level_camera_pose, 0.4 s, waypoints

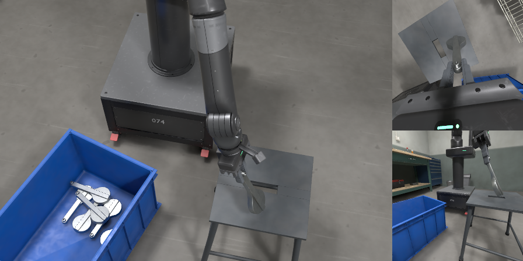R 128 1199 686, 27 95 -13, -39 -1 -92, 20. Camera 1787, 0 82 57, 100 0 0
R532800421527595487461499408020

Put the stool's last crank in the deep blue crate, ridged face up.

R497800433520596481433499425011
